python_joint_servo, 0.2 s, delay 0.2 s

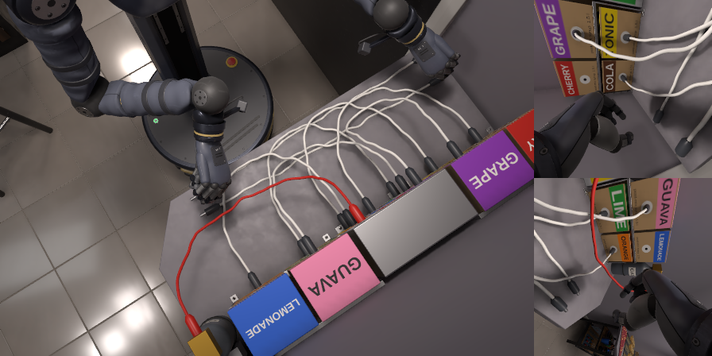R joints 2 12 -35 123 -47 -102 9, 420 -235 150, -2 -71 -71, 100 -8 6, 14, tips 15 26 124, 15 67 125, 6 43 74, -10 41 66, -21 39 59. L joints 2 23 -3 105 -11 -58 -19, 542 411 107, 23 70 -68, -95 30 -1, 14, tips 15 -26 124, 15 -68 125, 6 -43 74, -10 -41 66, -22 -39 60. Torso joints 841. Camera 637 -229 1117, -15 13 -98, 64 76 0
right.servo_j([0.043, 0.211, -0.602, 2.145, -0.818, -1.776, 0.152])
right.gripper.move(0.014)
right.move_thumb(0.015, 0.026, 0.124)
right.move_index(0.015, 0.067, 0.125)
right.move_middle(0.006, 0.043, 0.074)
right.move_ring(-0.010, 0.041, 0.066)
right.move_little(-0.021, 0.039, 0.059)
left.servo_j([0.033, 0.409, -0.051, 1.836, -0.184, -1.014, -0.335])
left.gripper.move(0.014)
left.move_thumb(0.015, -0.026, 0.124)
left.move_index(0.015, -0.068, 0.125)
left.move_middle(0.006, -0.043, 0.074)
left.move_ring(-0.010, -0.041, 0.066)
left.move_little(-0.022, -0.039, 0.060)
torso.move(0.841)

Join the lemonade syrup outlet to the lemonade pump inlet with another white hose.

right.servo_j([0.009, 0.225, -0.584, 1.911, -0.819, -1.663, 0.380])
right.move_index(0.015, 0.068, 0.125)
right.move_ring(-0.010, 0.041, 0.065)
right.move_little(-0.022, 0.039, 0.060)
left.servo_j([0.024, 0.301, -0.018, 1.724, -0.355, -0.937, -0.189])
left.gripper.move(0.015)
left.move_thumb(0.015, -0.025, 0.124)
left.move_ring(-0.010, -0.041, 0.065)
left.move_little(-0.021, -0.039, 0.060)
